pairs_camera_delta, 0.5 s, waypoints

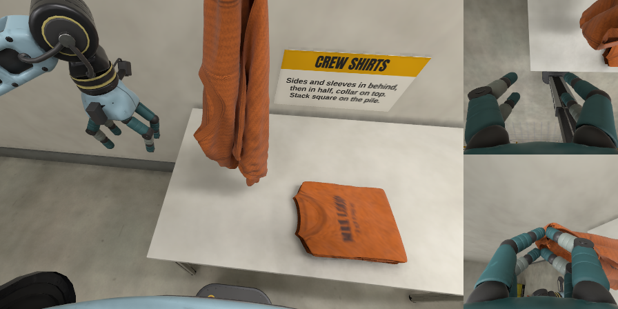R 24 -330 197, -40 -57 72, 55 48 68, 0, tips 19 0 129, 19 14 130, -19 6 128, -19 -7 127. L -209 -34 446, 0 58 81, 100 8 -6, 70, tips 19 43 131, 19 -43 131, -19 -43 131, -19 43 131. Base. Head 6 54. Camera 1630, 0 -58 -82

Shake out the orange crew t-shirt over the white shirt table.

R: position x=+0 y=+0 z=+0 thumb thumb_x=+0 thumb_y=+25 thumb_z=-19 index index_x=+0 index_y=-42 index_z=-31 middle middle_x=+0 middle_y=-33 middle_z=-26 ring ring_x=+0 ring_y=+33 ring_z=-26 | L: position x=+0 y=+0 z=+0 rotation rx=+0.1 ry=+0.0 rz=+0.0 grip=+1 thumb thumb_x=+0 thumb_y=+0 thumb_z=+0 index index_x=+0 index_y=-1 index_z=+0 middle middle_x=+0 middle_y=+0 middle_z=+0 ring ring_x=+0 ring_y=+1 ring_z=+0 | base forward=+0 left=+0 turn_left=+0.0 | head pan=-2.0 tilt=-17.7
